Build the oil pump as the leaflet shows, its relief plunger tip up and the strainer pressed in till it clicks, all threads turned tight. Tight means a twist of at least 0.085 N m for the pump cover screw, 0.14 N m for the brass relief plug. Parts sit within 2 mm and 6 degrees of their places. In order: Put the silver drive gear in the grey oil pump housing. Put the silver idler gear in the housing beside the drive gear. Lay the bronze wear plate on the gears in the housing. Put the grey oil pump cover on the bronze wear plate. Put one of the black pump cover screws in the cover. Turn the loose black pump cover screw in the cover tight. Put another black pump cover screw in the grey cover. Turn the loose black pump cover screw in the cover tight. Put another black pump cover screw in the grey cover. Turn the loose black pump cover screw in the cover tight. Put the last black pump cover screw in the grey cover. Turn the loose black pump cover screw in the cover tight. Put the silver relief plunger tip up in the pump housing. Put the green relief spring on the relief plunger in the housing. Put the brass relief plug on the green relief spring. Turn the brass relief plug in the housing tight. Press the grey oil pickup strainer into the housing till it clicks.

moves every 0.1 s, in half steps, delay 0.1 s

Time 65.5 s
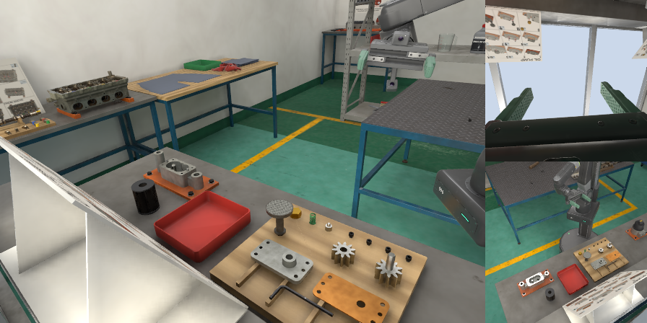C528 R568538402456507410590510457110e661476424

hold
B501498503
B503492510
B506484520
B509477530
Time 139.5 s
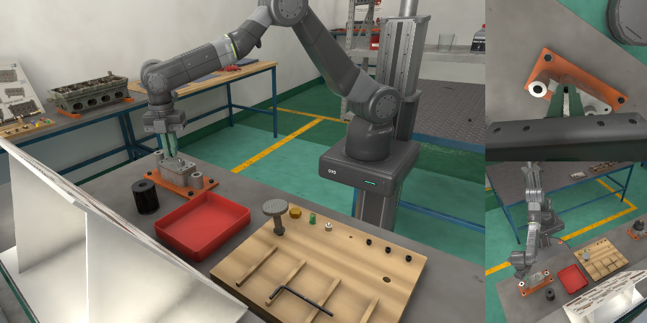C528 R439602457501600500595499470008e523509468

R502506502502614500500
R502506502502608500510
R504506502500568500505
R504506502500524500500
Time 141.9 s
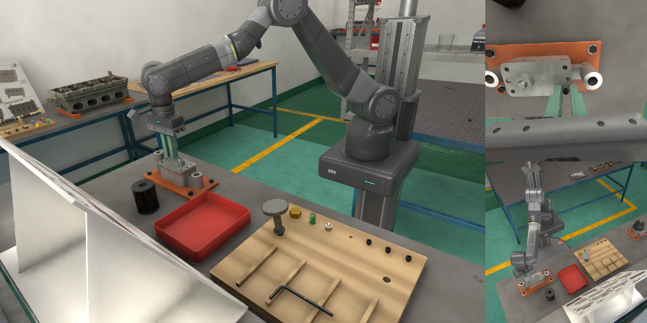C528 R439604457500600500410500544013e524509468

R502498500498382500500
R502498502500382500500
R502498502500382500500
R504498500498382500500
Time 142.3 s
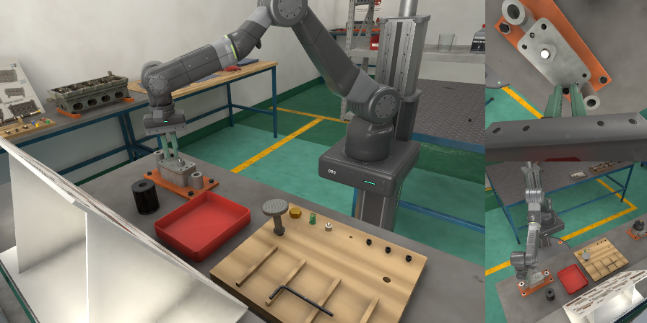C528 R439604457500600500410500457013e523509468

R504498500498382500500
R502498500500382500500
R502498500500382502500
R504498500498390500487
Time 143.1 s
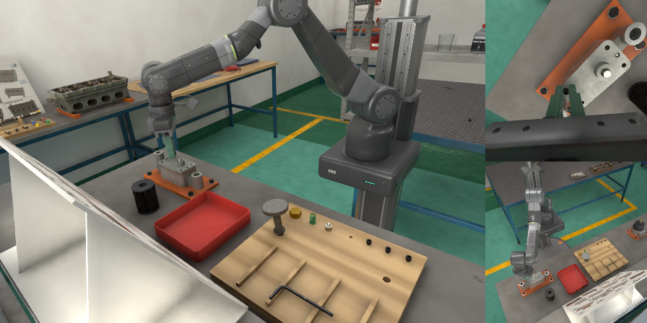C528 R439604457501600500508500400009e523509468

hold
R502498500500550500500
R502498500500600502500
R502496502502618502500
R502496502502618500500
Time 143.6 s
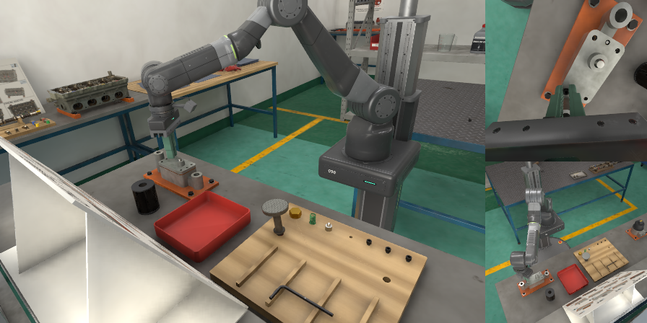C528 R439604457500600499461499408009e524509468

R502496502502618500500
R502496502502618500500
R502496502500618500500
R502496502500618500500
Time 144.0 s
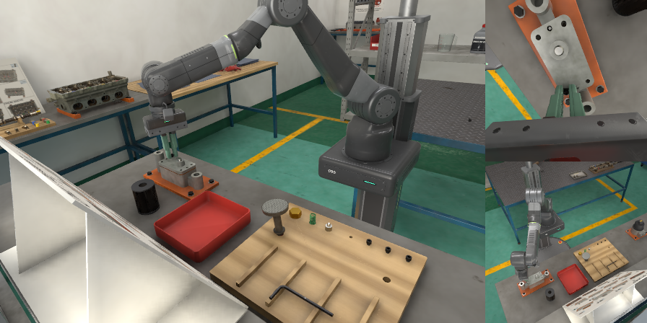C528 R439604457500600500404500473009e524509468

R502494502502618500500
R502494502502618500500
R502494502502618500500
R502494502502618500500
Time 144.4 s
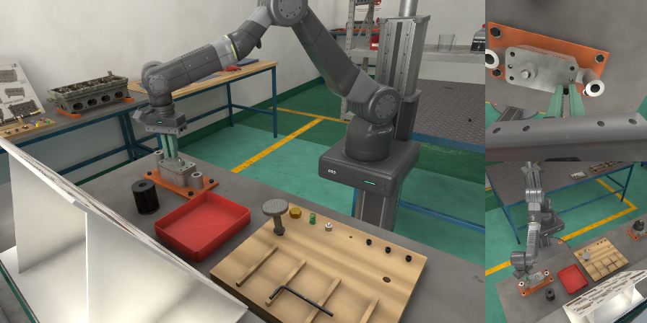C528 R439604457500600500413500549009e524509468

R502494502502618500500
R502492502502618500500
R502492502502618502500
R502492502502618502500
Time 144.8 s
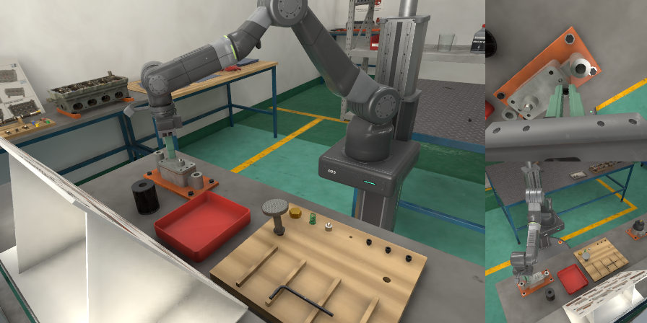C528 R439604457501600500495500600009e524509468

R504492502500620502500
R504492502500620500500
R502492502502618500500
R502490502502618500500
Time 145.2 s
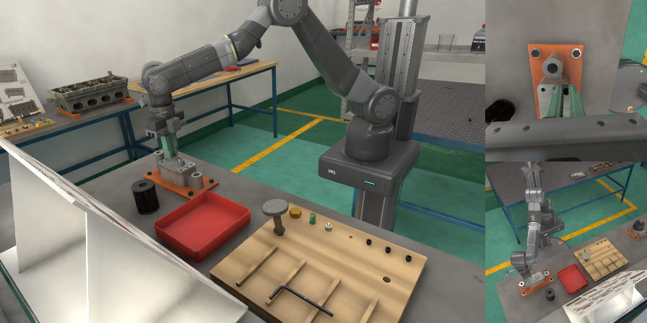C528 R439604457500600500575500566009e523509468

R502490502502618502500
R502490500500618502500
R502490500500618502500
R502490500502618500500
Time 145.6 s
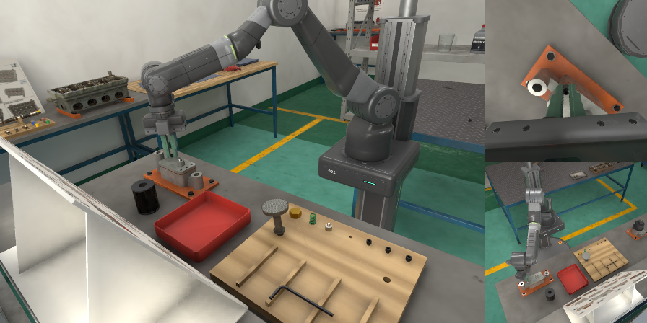C528 R439604457500600500598500482009e524509468

R502490502502618500500
R502488502500610502510
R502488502500568502504
R502488502500524502500
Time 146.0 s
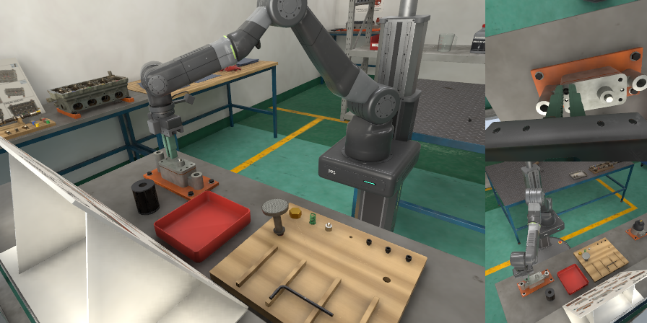C528 R439604457501600499554499416009e524509468

hold
R504498500
hold
R502500498502492498500
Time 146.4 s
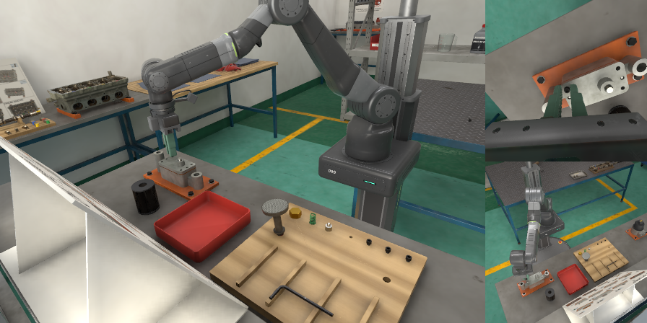C528 R439602458500600499550500413013e524508468

R504498500500450500500
R504500500500406500500
R504498502500386500500
R502498500498382500500
